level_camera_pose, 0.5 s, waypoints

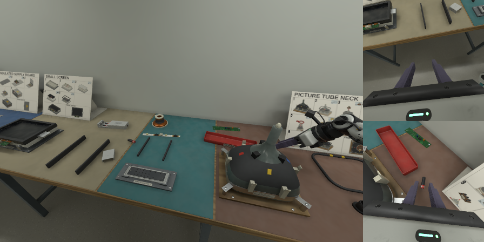R 485 472 516, -29 81 51, 87 0 50, 35. L -711 405 170, 14 81 57, 97 1 -24, 58. Base. Camera 529, 0 54 84, 100 0 0
R621618379471581551587500550035 L322601292514581557597501476058 B500500500

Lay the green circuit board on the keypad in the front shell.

R618627385471581551587500550035 L322601293
